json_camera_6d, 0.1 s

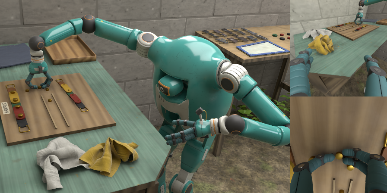R -526 -41 1733, -8 88 46, 84 -19 51, 17, tips 0 -18 130, 12 16 130, -12 16 130. L 107 132 1345, -95 13 29, 22 -37 90, 126, tips 0 75 145, 12 -74 147, -12 -74 147. Base. Camera 850, 9 -88 -48
{"right": {"position": [-0.526, -0.041, 1.733], "rotation": [-0.541, -0.431, 0.722, 0.837, -0.192, 0.512], "gripper": 0.017, "thumb": [0.000, -0.018, 0.130], "index": [0.012, 0.016, 0.130], "middle": [-0.012, 0.016, 0.130]}, "left": {"position": [0.107, 0.132, 1.345], "rotation": [-0.220, -0.919, -0.327, 0.222, -0.374, 0.901], "gripper": 0.126, "thumb": [0.000, 0.075, 0.145], "index": [0.012, -0.074, 0.147], "middle": [-0.012, -0.074, 0.147]}, "base": [0.000, 0.000, 0.000]}

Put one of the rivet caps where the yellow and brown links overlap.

{"right": {"position": [-0.526, -0.041, 1.733], "rotation": [-0.541, -0.431, 0.723, 0.837, -0.192, 0.512], "gripper": 0.010, "thumb": [0.000, -0.013, 0.130], "index": [0.012, 0.012, 0.130], "middle": [-0.012, 0.011, 0.130]}, "left": {"position": [0.107, 0.132, 1.345], "rotation": [-0.220, -0.919, -0.327, 0.222, -0.374, 0.901], "gripper": 0.126, "thumb": [0.000, 0.075, 0.145], "index": [0.012, -0.074, 0.147], "middle": [-0.012, -0.074, 0.147]}, "base": [0.000, 0.000, 0.000]}
